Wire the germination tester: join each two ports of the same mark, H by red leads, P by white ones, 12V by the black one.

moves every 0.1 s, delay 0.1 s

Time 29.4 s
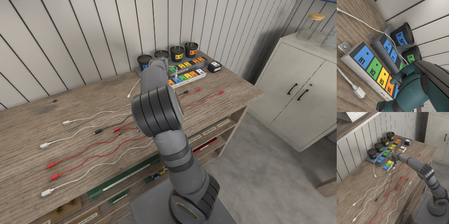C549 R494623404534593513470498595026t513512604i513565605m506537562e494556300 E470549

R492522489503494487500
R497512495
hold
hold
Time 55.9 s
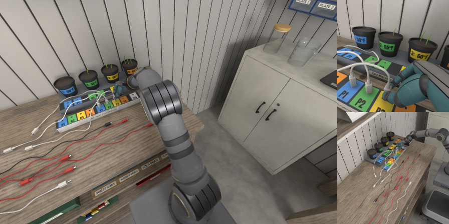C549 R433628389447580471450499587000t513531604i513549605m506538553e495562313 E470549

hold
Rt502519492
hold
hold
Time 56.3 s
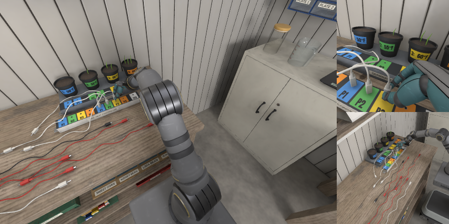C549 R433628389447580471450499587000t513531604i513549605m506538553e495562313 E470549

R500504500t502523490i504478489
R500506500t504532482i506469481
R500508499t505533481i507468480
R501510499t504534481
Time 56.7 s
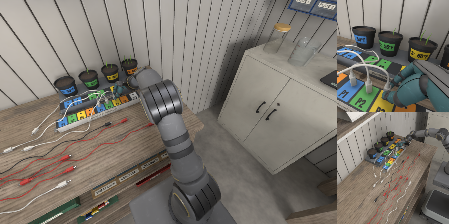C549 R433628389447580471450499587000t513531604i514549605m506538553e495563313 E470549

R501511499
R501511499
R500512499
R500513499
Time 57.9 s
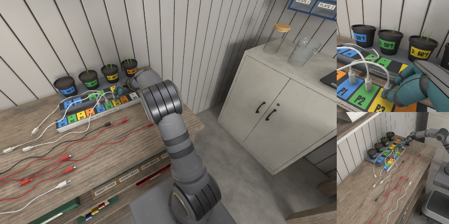C549 R433630389447580471450498587000t516532604i513549605m506538553e495563313 E470549

R500501500t501527486i505475487
R500499500501500498500t500510497i501491497
R498495499505500490500t500499500i500501500
R497490499510500480500t500499500i500501500
R495484498515500473500t500498500i500501500
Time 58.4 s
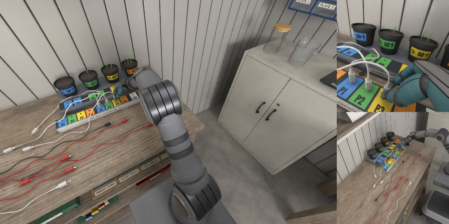C549 R433630389451583473450499586002t515530605i513551605m506538553e495562312 E470549

R494480499517500471500t500498500i500501500
R496483499513500478500t500494500i500504500m500500501
Rt499494500i500506500m500501503
Rt498495500i500504500m500500504
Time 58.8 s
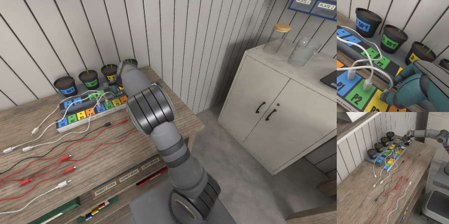C549 R433625389477596486450500586007t515526605i513554605m506538553e490560305 E470549

R500498501501500498500i500501500m500498507
Ri500499500m500498506
Rt499500500
hold
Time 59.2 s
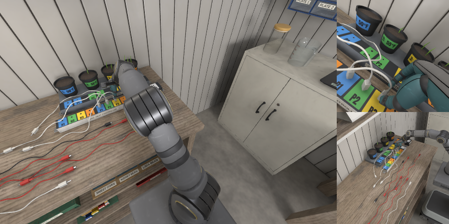C549 R433624389479597488450500586011t513523605i513556605m506536560e488560304 E470549

Rt499503500i499498500m499500502
R500501500t500506500i500496500
R500502500i500496500
Rt500505500i501495500
Rt500505500i501495500
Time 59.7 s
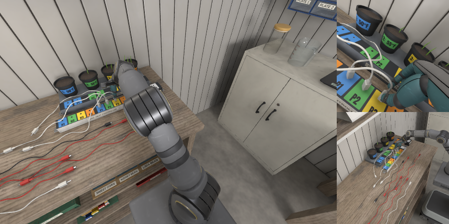C549 R433625389480597488450500586004t513528605i513553605m505536563e488560304 E470549

R500502500t499505500i500495500
R500502500t500505500i500495500
R500503501t500500499i500495500
R500504501t500503499i500497499
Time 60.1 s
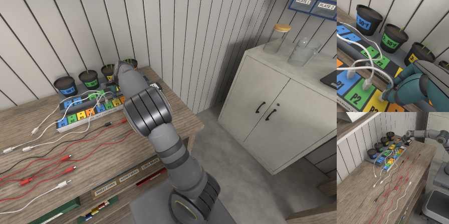C549 R433625389479597488450500586000t513531605i513548606m505536563e488561304 E470549

Rt500508497i501494497m500500498
Rm501500497
Ri501494498
Rm500500497
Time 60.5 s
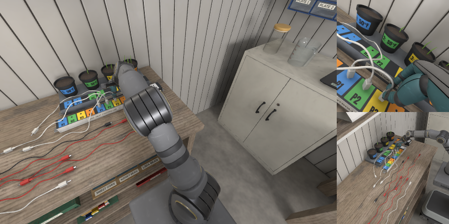C548 R432625389479597488450500586000t513532604i513547605m505536561e488561304 E470549

Rm500500497
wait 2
R500501500m500500497
R500499500
hold
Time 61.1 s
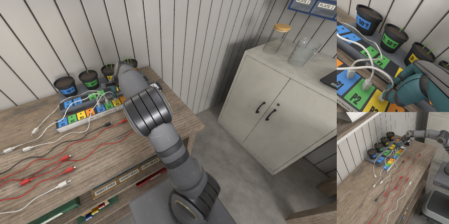C549 R432625389479597488450500586000t513532604i513547605m505537556e488561304 E470549

hold
R501500501
R501502501t501508498m500501499
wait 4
R502503500
R502505500
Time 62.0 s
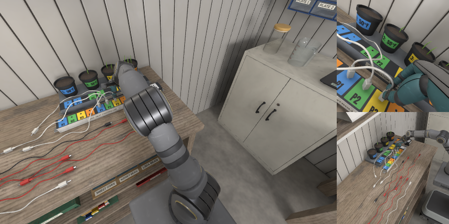C549 R433625389479597488450500586000t513532605i513547605m505538554e488561304 E470549

R501507501
R501510501
R500513501
R500516500
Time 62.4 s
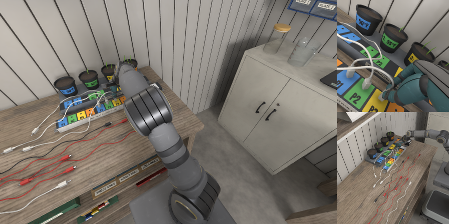C548 R433626389479597488450499586000t513532605i514547605m505538554e488561305 E470549

R500518500
R500520500
R500517500
hold
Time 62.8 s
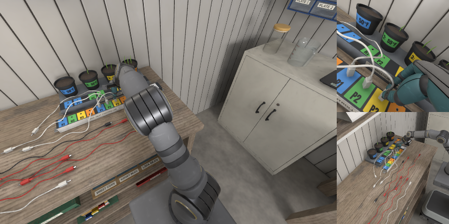C548 R432627390478597489450499586000t514532605i514547605m505538554e488561305 E470549

hold
R500512500
R500508500e496502498
R500507500
hold
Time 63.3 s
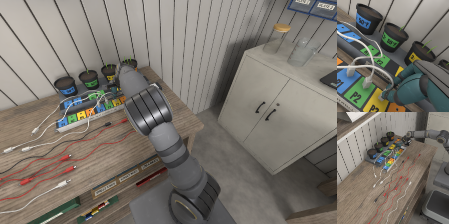C548 R432627390478597489450499586000t514532605i514547605m505538554e488561305 E470549

hold
hold
hold
R500503500t500504499i501497499
R500500500500500500500t501500500i500499500
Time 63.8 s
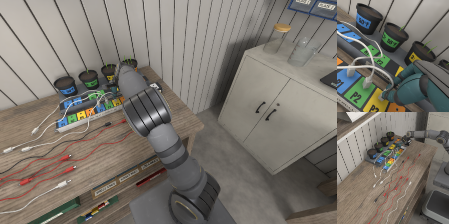C548 R433626389479597488450499586000t514532605i514547605m505538554e488561304 E470549

R500499500t500499500i500501500
Rt500498500i500502500
R501499500t500498500i500503500
R501498499t500497500i499503500
R503493496t500491500i499509500m500500502
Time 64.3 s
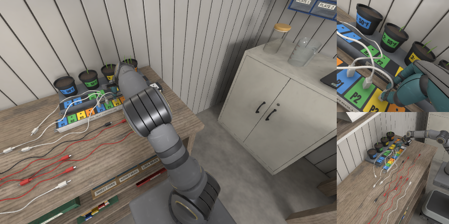C549 R433626389479597488450499586001t514530605i514549605m505538554e488560304 E470549

R504488493t499492500i499507500
R504482493m500498504
R502479494m500500503
R499474490501500499500i500501500m500500502
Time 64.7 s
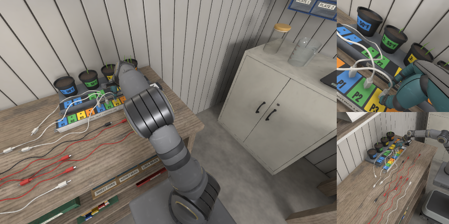C549 R434623387479597488450499586012t513522605i513557605m505537556e489559302 E470549

R496470484502500497500m500500502
R493472473505500491500m500500502
R490479466508500486500
R488488460511499481500m500500502
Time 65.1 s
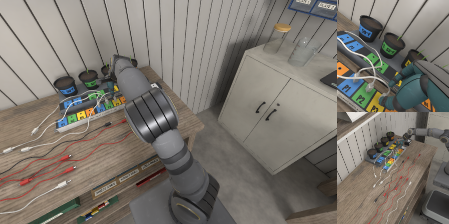C549 R433615383482598490450499586013t513521605i513558605m506536559e491556297 E470549

R487495459513499479500
R487505458514499477500m500500502
R486514458514499476500
R486526459514499476500e475511462
